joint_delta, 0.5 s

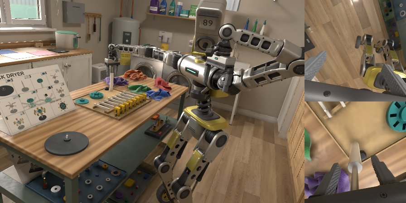R joints 90 83 -92 48 -89 89 -140, 331 -697 152, 0 0 -100, 97 26 0, 62. L joints 26 124 20 131 -34 100 -136, 199 277 388, 0 0 -100, 0 -100 0, 110. Torso joints 413. Base. Camera 847 930 631, -45 -81 -37, -89 44 11

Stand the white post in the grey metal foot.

R500500500500500500500440 B500500500
